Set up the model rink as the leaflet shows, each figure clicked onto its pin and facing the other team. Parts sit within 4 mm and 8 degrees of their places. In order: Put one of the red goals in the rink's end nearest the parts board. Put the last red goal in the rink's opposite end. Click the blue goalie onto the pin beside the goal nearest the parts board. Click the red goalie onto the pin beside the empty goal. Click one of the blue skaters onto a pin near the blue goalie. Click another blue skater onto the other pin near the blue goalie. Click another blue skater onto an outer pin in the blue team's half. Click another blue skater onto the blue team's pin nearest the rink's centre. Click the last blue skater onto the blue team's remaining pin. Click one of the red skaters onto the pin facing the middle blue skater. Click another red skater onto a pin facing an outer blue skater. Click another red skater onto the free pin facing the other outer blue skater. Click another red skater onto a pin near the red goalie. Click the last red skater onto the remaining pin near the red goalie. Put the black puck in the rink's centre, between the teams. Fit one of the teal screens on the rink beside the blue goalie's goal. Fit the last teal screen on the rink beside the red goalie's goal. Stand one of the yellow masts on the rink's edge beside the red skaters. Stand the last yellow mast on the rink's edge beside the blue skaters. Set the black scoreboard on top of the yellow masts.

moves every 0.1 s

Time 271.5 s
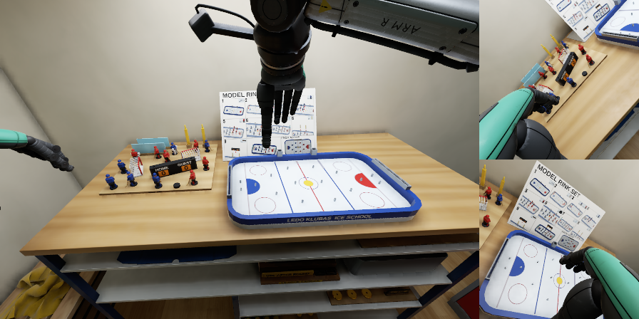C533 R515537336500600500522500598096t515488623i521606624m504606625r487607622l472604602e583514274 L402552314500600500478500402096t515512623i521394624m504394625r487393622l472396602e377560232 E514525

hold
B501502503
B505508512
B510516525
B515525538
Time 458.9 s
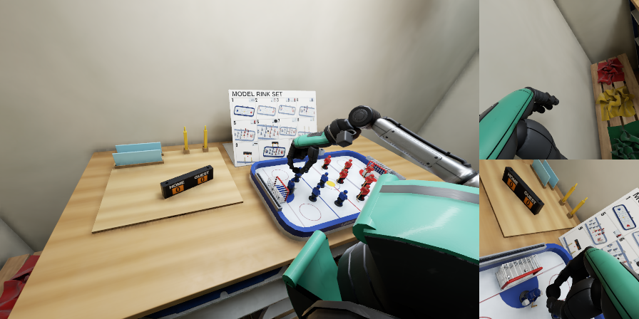C534 R557580365499600501418498557009t515529624i515562625m507545563r490542556l478542551e614547279 L376551186499600500572500431096t515512623i521394624m504394625r487393622l472396602e433560123 E454529

R553499516500503500500
R553500516500503500500
R554500516500504499500
R554499515500504499500e499502504
R552502515500504499500e498504508
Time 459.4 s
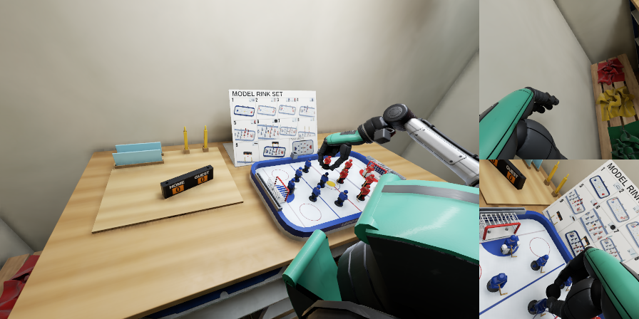C534 R584580373498600501421498562009t515530624i515562625m507545563r490542556l478542551e614547278 L376551186499600500572500431096t515512623i521394624m504394625r487393622l472396602e433560123 E454529

R547506514500503500500e498501510
R535517510e498503506
R517531505500501499500
R504537501
R499531500
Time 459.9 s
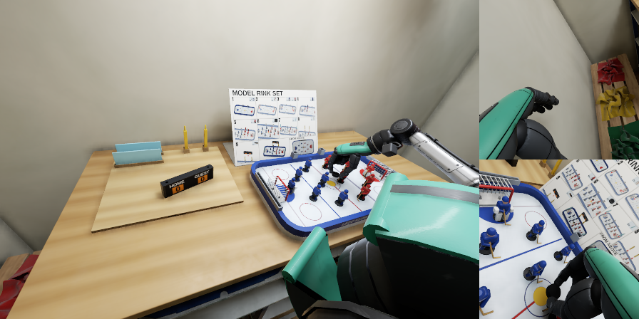C534 R596592377499600501423499564009t515530624i515562625m507545563r490542556l478542551e613550281 L376551186499600500572500431096t515512623i521394624m504394625r487393622l472396602e433559123 E454529

R500520499
R500509499
hold
hold
hold
R500501501t501513497i502488497r499501500
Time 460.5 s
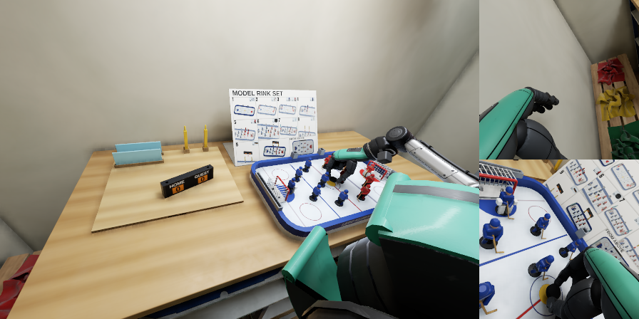C534 R596596376499600501423499564009t515530624i515562625m507545563r490542556l478542551e613551280 L376551186499600500572500431096t515512623i521394624m504394625r487393622l472396602e433559123 E454529

R500502501t501511497i502489497
R500505501t501510498i502490498
R499508500t501509498i501491497
R500508500t501508498m500500501
R500505499i501492497l500500501
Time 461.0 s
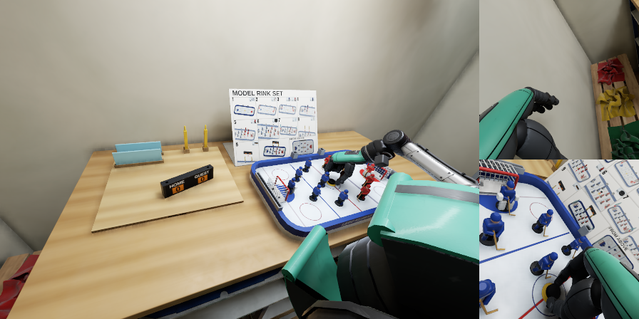C534 R596599377499600501423499564010t515529624i515563625m507545563r490543556l478542551e613551280 L376551186499600500572500431096t515512623i521394624m504394625r487393622l472396602e433559123 E454529

R500502500t500507498i501492498r500499501
Ri501493498m500500501l501499501
R500500500m500500502r500499501l501499501
Rr500500501
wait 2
Rt500503499i500496499
R500499500t500499500i500499500
Ri500501500
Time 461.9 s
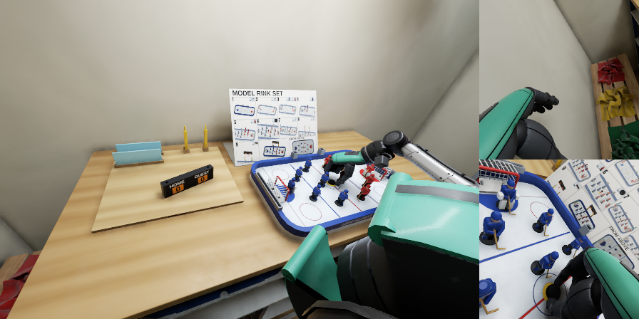C534 R596599377499600501423499564011t515528624i515564626m507545565r490542558l478541552e613552280 L376551186499600500572500431096t515512623i521394624m504394625r487393622l472396602e433559123 E454529

R500499500t500499500i500502500
Rt500498500i500503500
Rt500497500i500503500
Rt500496500i500505500m500499503r500499502l500500502
R500498500m500499505r500498503
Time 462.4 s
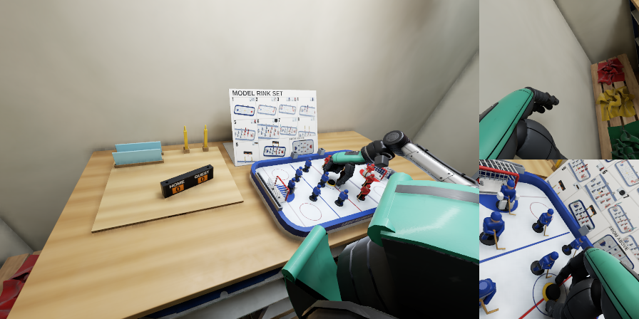C534 R596599377499600501423499564017t515524624i515569626m507544567r490542559l478541553e613551280 L376551186499600500572500431096t515512623i521394624m504394625r487393622l472396602e433559123 E454529

R500493500m499499506r500499503l501498505
R500488500m499500505
R500481500m500499503r500500502l501499504
R500479500m500500502r500500502l500500502
R500485500m500500502r500500502l500500502
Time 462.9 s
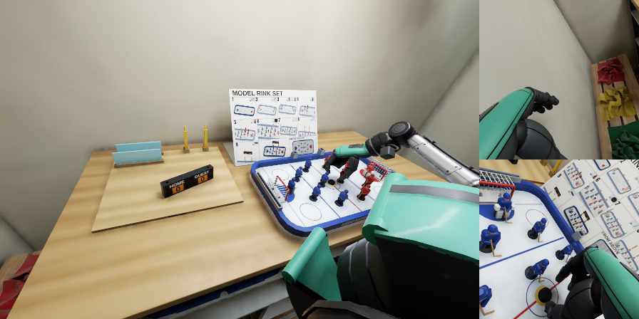C534 R596591377499600501423499564019t515523624i515571626m506543573r490541563l479539558e613550280 L376551186499600500572500431096t515512623i521394624m504394625r487393622l472396602e433559123 E454529

R500494500r500500502
Rr500500502
Rr500500502
R499498500t500503500i500496500
R496490500500501501500t500502500i500497500
R490482501t500506499i500493499m500500498r500500498l500500498
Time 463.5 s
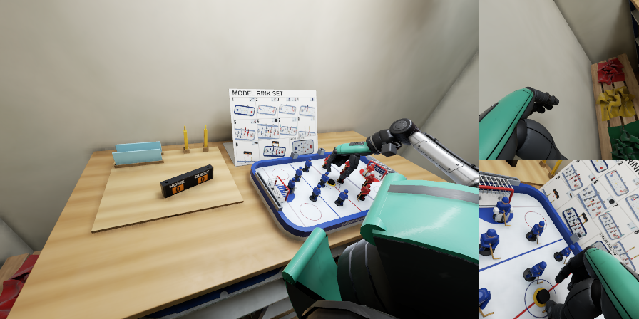C534 R595589377499600501423498564016t515525624i515568626m506543574r490541566l478539560e613549280 L376551186499600500572500431096t515512623i521394624m504394625r487393622l472396602e433559123 E454529

R477477502500503500500t500503500i500497500m500501500r500500501l501500500
R463476502500504499500t500503499i500496499r500499500
R452479502500505500500t500500501i499500500m500500501r500500501e500494504
R446483503500505500500t500501500i500497500e499496507
R443487503500506500500t500504499i500495499m500500498r500500498l500501498
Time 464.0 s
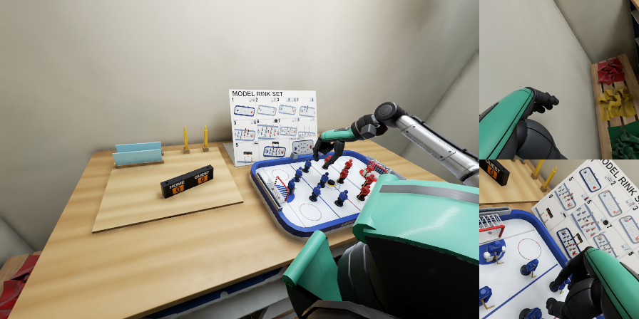C534 R576579378499600501428499569011t515528624i515564625m506543574r490540566l479539559e613546282 L376551186499600500572500431096t515512623i521394624m504394625r487393622l472396602e433560123 E454529

R443490503500506500500t500501500i500501500m500500501r500500501l500500501
R442492503500506501500t500499500m500500501r500500501l500500501
R442494503500506501500t500498501
R441495503500507501500
R442496503500507500500e488494530
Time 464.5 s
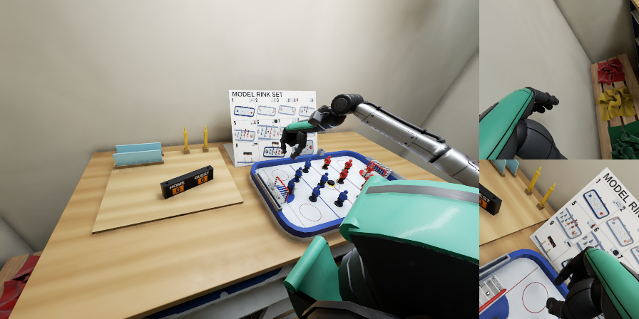C534 R547575379499600501436499577011t515528624i515565625m506543574r490540566l479539560e610541292 L376552186499600500572500431096t515512623i521394624m504394625r487393622l472396602e433560123 E454529

R442497502500506500500e484496534
R442497503501506500500
R442498503501506501500
R442499503500506501500
R442499502500507501500
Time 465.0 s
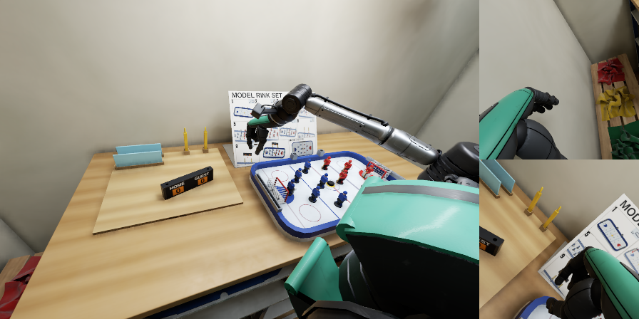C534 R517575380499600500445499583011t515528625i515565625m506543574r490540566l479539560e600539311 L376552187499600500572500431096t515512623i521394624m504394625r487393622l472396602e433560123 E454529

R442499503500507500500
R442500503500506500500
R442500503500506500500
R442501502501506500500
R442501502501506500500
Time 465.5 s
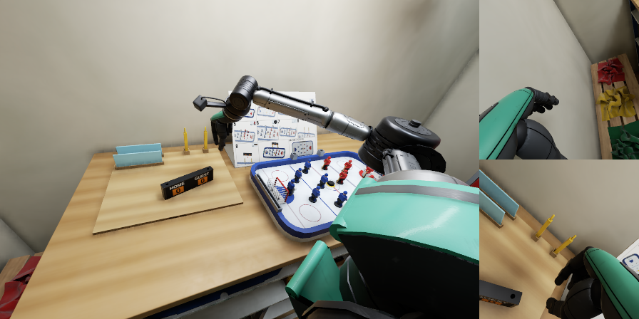C534 R487575381500600500454500589011t515528625i515565625m506543574r490540566l479539560e579537329 L376552187499600500572500431096t515512623i521394624m504394625r487393622l472396602e433560123 E454529

R442501502501506500500
R442501503500507501500
R442503503500506501500e444496515
R442504502501506500500
R442504503501506500500
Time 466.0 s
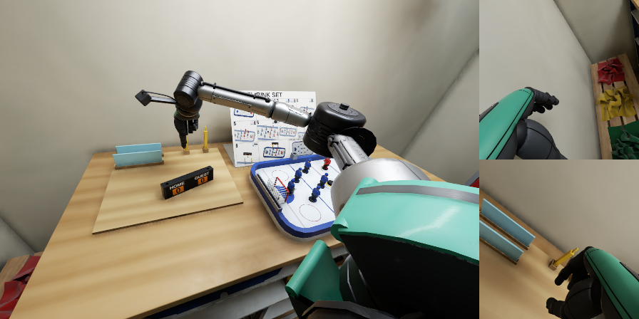C534 R458576382500600500464500593011t515528625i515565625m506543574r490540566l479539560e550535338 L376552187499600500572500431096t515512623i521394624m504394625r487393622l472396602e433560123 E454529

R442505502501506500500
R443508503501506500500
R445510503501506500500
R449513503500506501500
R455515502501505501500
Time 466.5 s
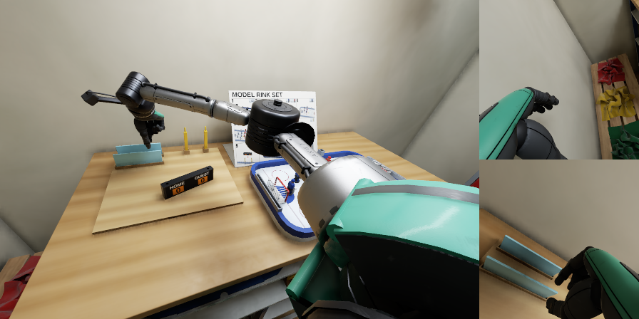C534 R429580383500600500475500597011t515528625i515565625m506543574r490540566l479539560e518537334 L376552187499600500572500431096t515512623i521394624m504394625r487393622l472396602e433560123 E454529

R469517502501503500500
R482517502501502500500
R494511502
hold
hold
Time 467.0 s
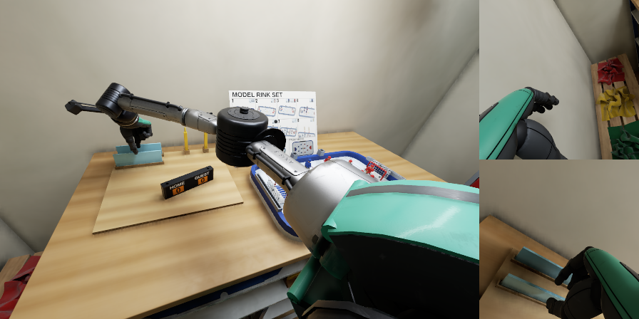C534 R420587384500600500478500598011t515528625i515565625m506543574r490540566l479539560e506539328 L376552187499600500572500431096t515512623i521394624m504394625r487393622l472396602e433560123 E454529

hold
R500509500
R500518500e500504500
R500520500
R500514501
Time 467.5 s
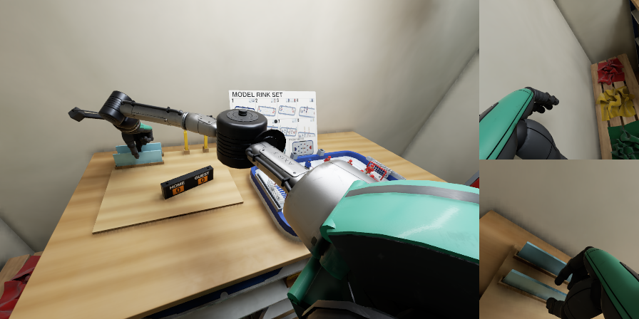C534 R420592384500600501478499598011t515528625i515565625m506543574r490540566l479539560e506541328 L376552187499600500572500431096t515512623i521394624m504394625r487393622l472396602e433560123 E454529

R500507500
hold
hold
hold
R500501500t500504500i500498500
Rt500506500i500496500
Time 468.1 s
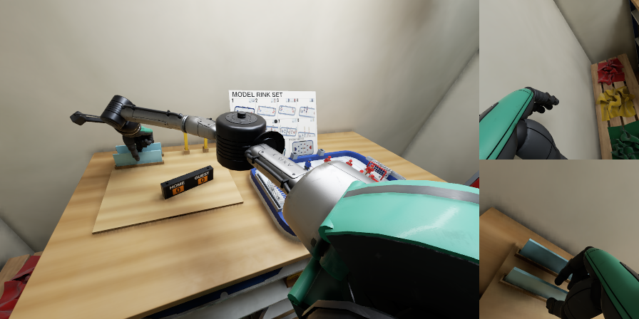C534 R420594384500600501478499598010t515529625i515565625m506543574r490540566l479539560e506542328 L376552187499600500572500431096t515512623i521394624m504394625r487393622l472396602e433560123 E454529

R500501500t500506500
Rt500505500i500496500
Rt500505500i501496500
R500500500t500505500i501496500
Rt500505500i501495500
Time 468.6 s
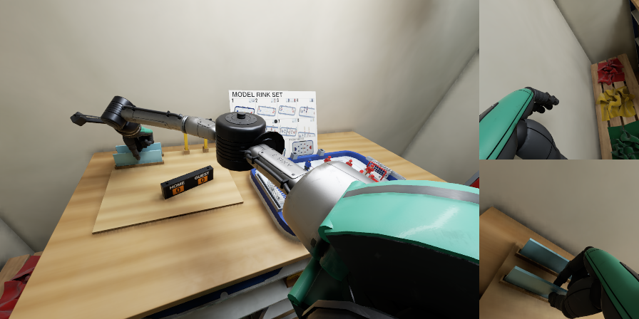C534 R420595384500600501478499598000t515538625i516558625m506543574r490540566l479539560e506542328 L376552187499600500572500431096t515512623i521394624m504394625r487393622l472396602e433560123 E454529

Rt500505500i500496500
Rt500504500i500496500
Rt500504499i500498499
R501498500t500507497i501493497m500500498r500500498l500500498
R501496500t501512495i502489495m500500497r500500497
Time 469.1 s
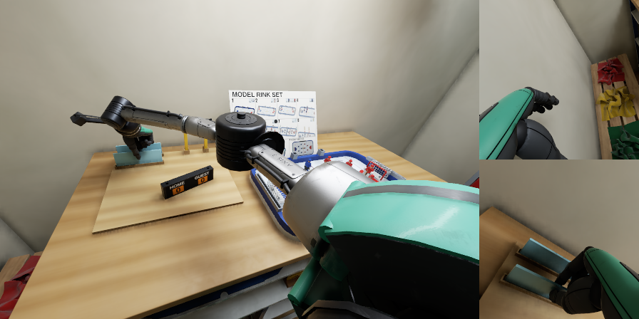C534 R420594384500600500478500598000t515541625i516556625m506544573r490540565l479539559e506542328 L376552187499600500572500431096t515512623i521394624m504394625r487393622l472396602e433560123 E454529

R500488500m500500497l501500497
R501480500m500500497r500500497l501501497
R505468499500498501500m500500497r500500497
R512461497500495500500m500500497r500500497l501500498
R525461493500490500500m500500497r500500497l500500498
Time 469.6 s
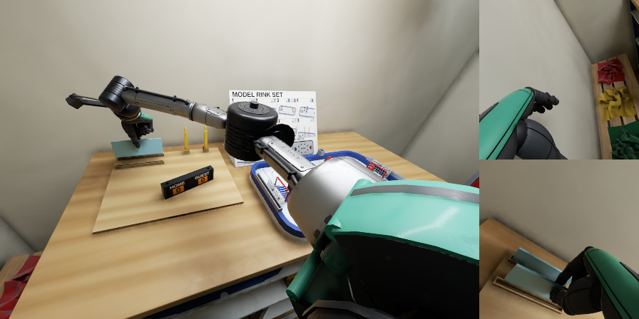C534 R423581383499600501474499596000t515541624i516555625m506544569r490540561l479540555e510537330 L376552187500600500572500431096t515512623i521394624m504394625r487393622l472396602e433560123 E454529

R538470489499485500500e557488520
R549483487499481500500m500500497r500501497l500500498e568494519
R553493486499479500500e573500512
R555500484499478500500m500500497r500501498l500501498e573505505
R554499484499477500500e570504498
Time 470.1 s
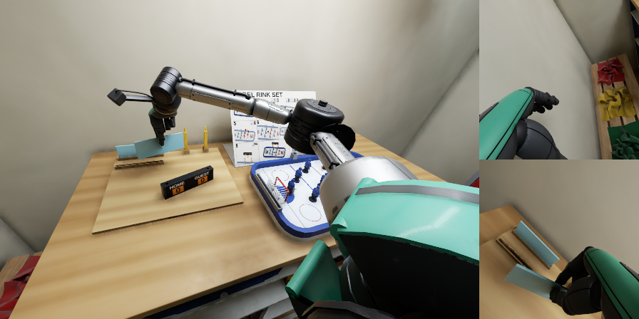C534 R448574376499600501443498582000t515541624i516555625m507544565r490541557l479540552e543535338 L376552187499600500572500431096t515512623i521394624m504394625r487393622l472396602e433560123 E454529

R555501484499477499500
R554500485499478499500m500501498r499501499l500501499
R554500485499478499500
R555500484499478500500
R555501484499478500500
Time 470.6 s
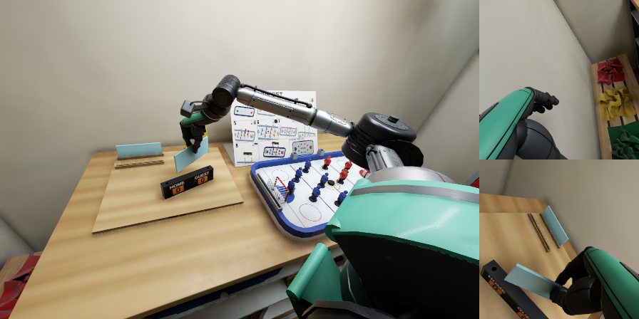C534 R475574368499600501416499554000t515541624i516555625m507545563r490542556l478542551e574537331 L376552186500600500572500431096t515512623i521394624m504394625r487393622l472396602e433560123 E454529

R555501485499478500500
R554500485499478500500
R554501485499478499500
R554501485499477499500
R554502485499477500500e529502469
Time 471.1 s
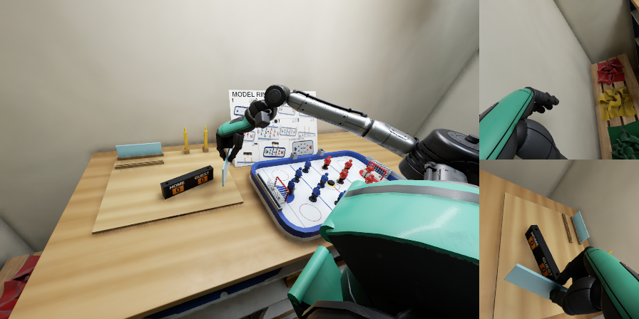C534 R502575361499600501402499518000t515541624i516555625m507545563r490542556l478542551e596537315 L376552187499600500572500431096t515512623i521394624m504394625r487393622l472396602e433560123 E454529

R555503485499478500500e525504469
R554504485499478500500e522505470
R551506486499479499500e518505473
R545507488499482500500e513503478
R534509491499486500500e509503484
